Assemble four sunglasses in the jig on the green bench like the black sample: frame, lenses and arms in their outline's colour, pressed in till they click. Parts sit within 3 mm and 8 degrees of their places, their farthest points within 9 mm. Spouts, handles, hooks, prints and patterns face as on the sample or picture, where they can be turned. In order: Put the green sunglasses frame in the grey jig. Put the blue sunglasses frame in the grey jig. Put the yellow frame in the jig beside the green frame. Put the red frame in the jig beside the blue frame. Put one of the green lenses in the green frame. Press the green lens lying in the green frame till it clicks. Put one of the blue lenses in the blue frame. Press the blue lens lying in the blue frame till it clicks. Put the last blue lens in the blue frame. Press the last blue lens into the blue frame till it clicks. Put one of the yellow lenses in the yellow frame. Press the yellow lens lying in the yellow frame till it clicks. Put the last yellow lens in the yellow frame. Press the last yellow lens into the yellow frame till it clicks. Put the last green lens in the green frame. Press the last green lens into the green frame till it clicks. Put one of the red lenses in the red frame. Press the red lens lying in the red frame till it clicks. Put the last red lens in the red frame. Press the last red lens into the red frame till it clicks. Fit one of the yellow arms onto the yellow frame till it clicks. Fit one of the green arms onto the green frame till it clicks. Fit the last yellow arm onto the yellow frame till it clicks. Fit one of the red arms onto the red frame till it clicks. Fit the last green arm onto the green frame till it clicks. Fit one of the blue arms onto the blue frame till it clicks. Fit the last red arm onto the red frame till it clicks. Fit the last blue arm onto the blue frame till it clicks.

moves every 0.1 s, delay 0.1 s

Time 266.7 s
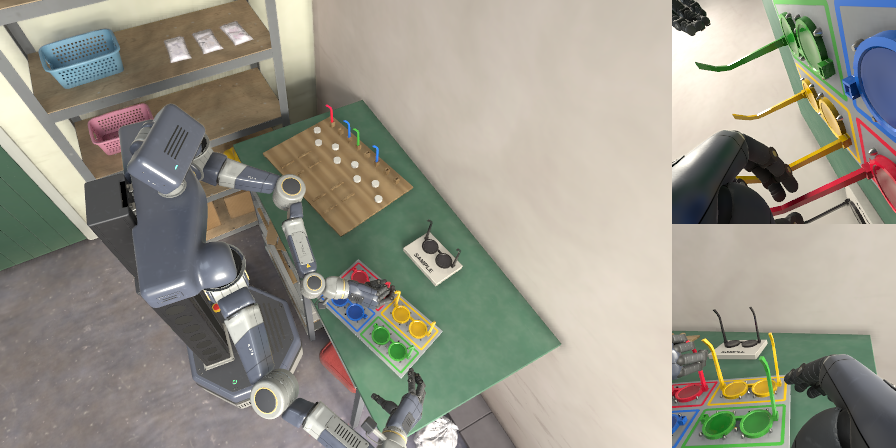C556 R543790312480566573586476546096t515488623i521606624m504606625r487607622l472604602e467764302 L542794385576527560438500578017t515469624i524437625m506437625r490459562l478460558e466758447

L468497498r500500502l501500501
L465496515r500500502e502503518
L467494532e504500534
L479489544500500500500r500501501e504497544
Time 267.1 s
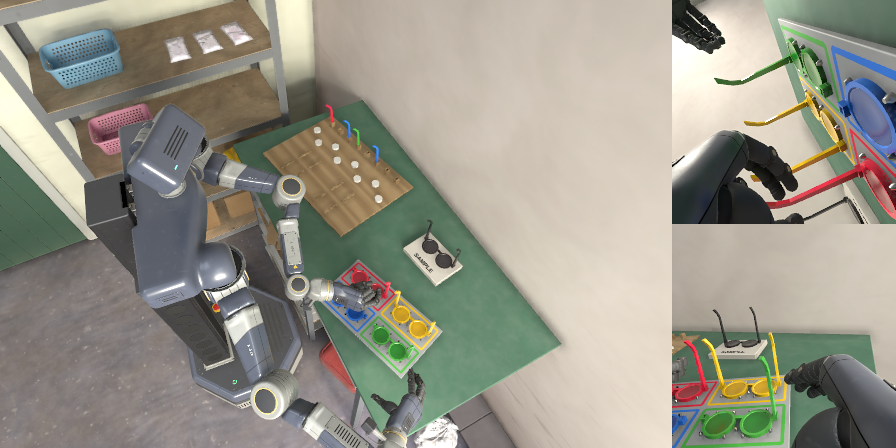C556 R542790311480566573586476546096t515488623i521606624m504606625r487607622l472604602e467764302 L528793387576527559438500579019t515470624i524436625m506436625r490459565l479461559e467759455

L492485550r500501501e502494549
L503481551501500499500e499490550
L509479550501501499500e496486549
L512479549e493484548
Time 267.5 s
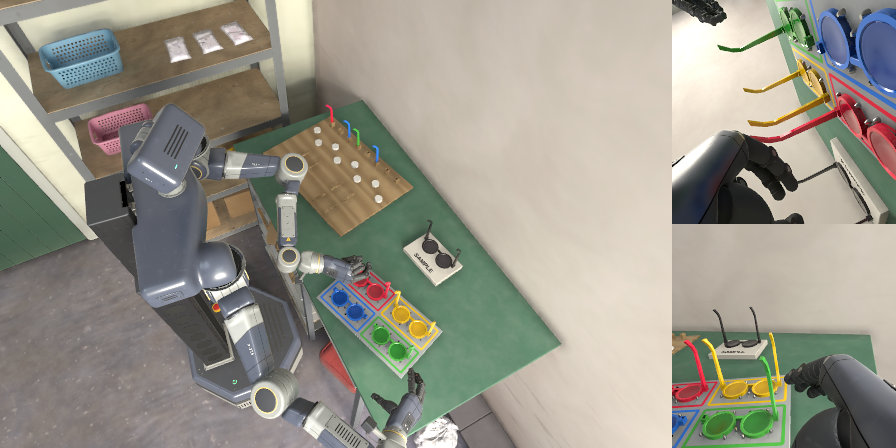C556 R543790312480566573586476546096t515488623i521606624m504606625r487607622l472604602e467763302 L526786408577526558440500580019t515470624i524436625m506436625r490460566l479461559e466755478

L514479548
L515478548500501500500
L515478548
L514479548501501499500e481480539
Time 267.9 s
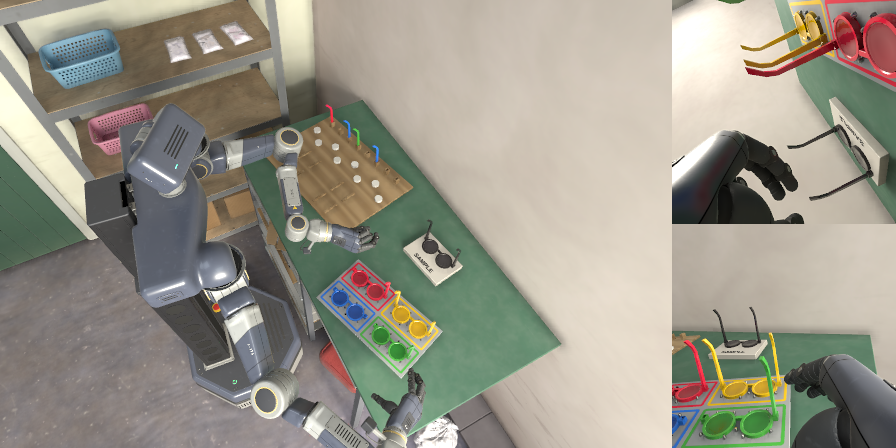C556 R543790312480566573586476546096t515488623i521606624m504606625r487607622l472604602e467764302 L533777429578526557441500581019t515470624i524436625m506436625r490460566l479461559e459748499

L514479547
L512480548500501500500
L510482550
L507486552500501499500e470486530
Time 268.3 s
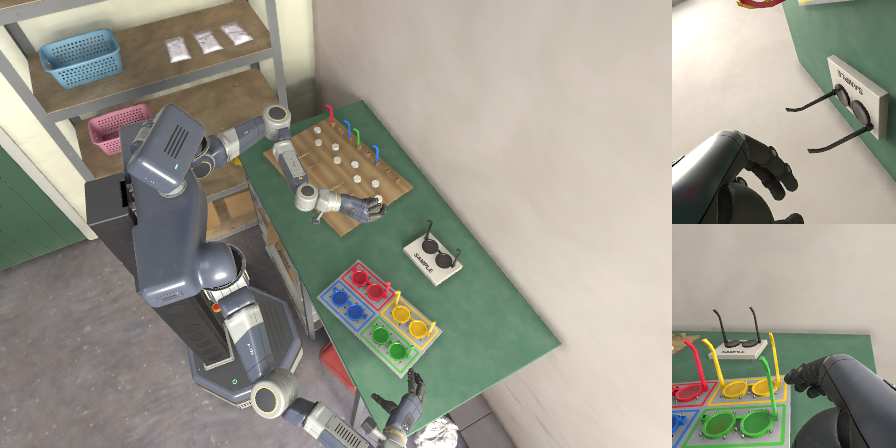C556 R542790312480566573586476546096t515488623i521606624m504606625r487607622l472604602e467764302 L539768450579525556442500581019t515470624i524436625m506436625r490460566l479461559e448741514

L504490553500501499500e467487529
L500494553e465490527
Re501502501 L497499554500501500500e463496524
Re502500502 L493503553501502499500e461501522
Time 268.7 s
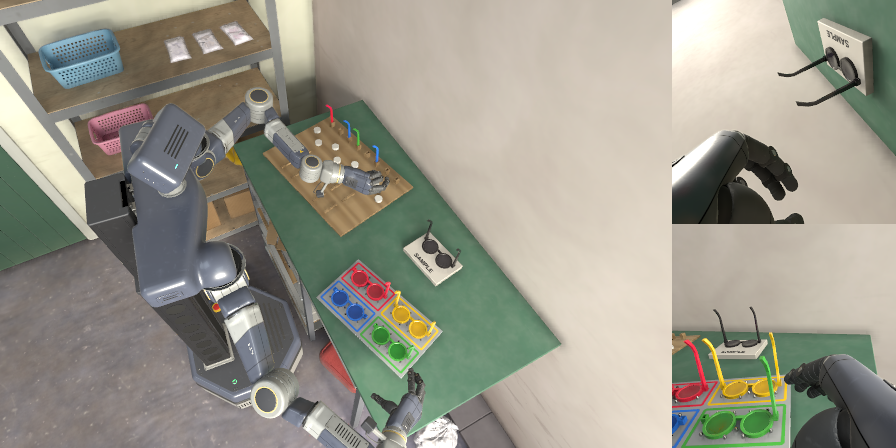C556 R542790312480566573586476546096t515488623i521606624m504606625r487607622l472604602e467764302 L540764474580525555443500582019t515470624i524436625m506436625r490460566l479461559e432736527

L489507553
L485512551
L482515548500501500500
L480518546
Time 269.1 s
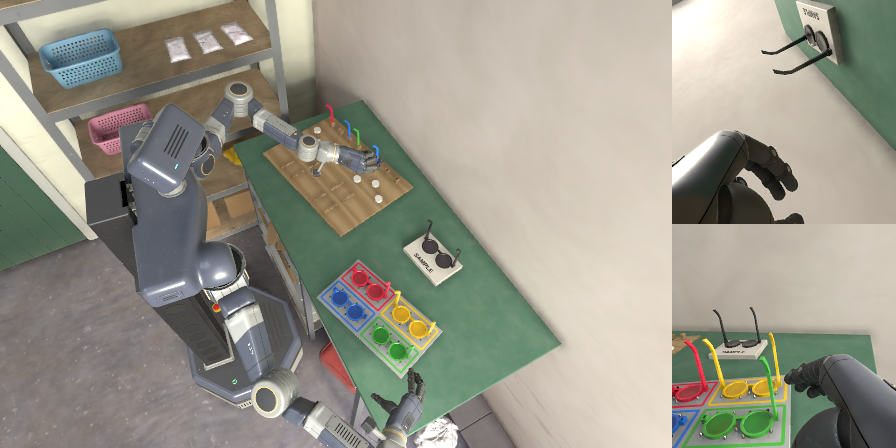C556 R542790312480566573586476546096t515488623i521606624m504606625r487607622l472604602e468764302 L535768497581524554445500583019t515470624i524436625m506436625r490460566l479461559e413741534

L479520546500501499500
L478521545500501499500
L477521545500501500500
L478521544500501500500
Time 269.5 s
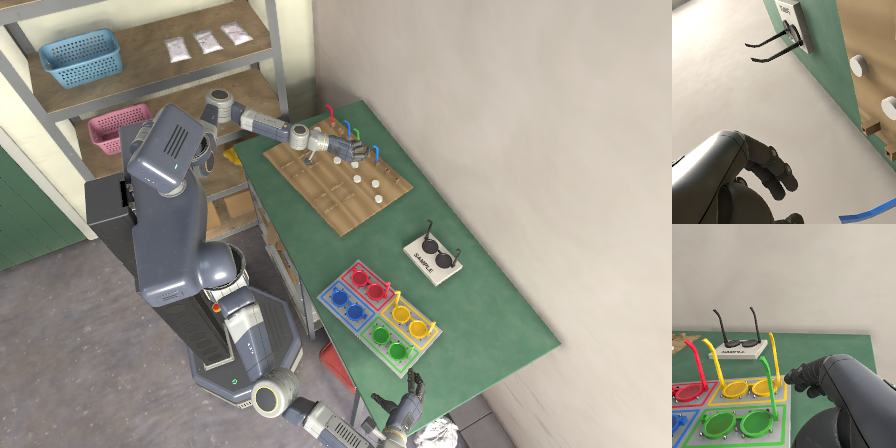C556 R542790312480566573586476546096t515488623i521606624m504606625r487607622l472604602e468764302 L526778517582523552446500584019t515470624i524436625m506436625r490460566l479461559e395751534

L480521543500501500500
L482520541
L485520539500501500500
L494519534
